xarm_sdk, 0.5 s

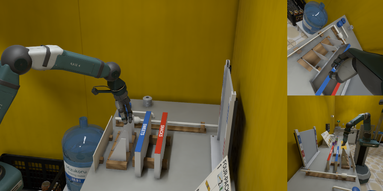R 488 -369 210, -35 -32 -88, 92 6 -39, 16, tips 16 33 122, 21 61 124, 4 66 124. Base. Camera -696 -841 965, 85 28 -45, 32 -95 0
arm.set_servo_cartesian([487.9, -368.6, 210.5, -156.1, 16.0, 100.8])
arm.set_gripper_position(138)
arm.move_thumb(15.7, 32.9, 122.4)
arm.move_index(21.0, 61.4, 123.8)
arm.move_middle(4.2, 65.5, 124.2)
base.move(0.0, 0.0, 0.0)

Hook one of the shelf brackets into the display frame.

arm.set_servo_cartesian([505.0, -345.6, 172.1, -154.4, 15.7, 107.1])
arm.set_gripper_position(232)
arm.move_thumb(14.7, 25.9, 124.4)
arm.move_index(21.0, 67.4, 125.8)
arm.move_middle(4.2, 67.5, 125.2)
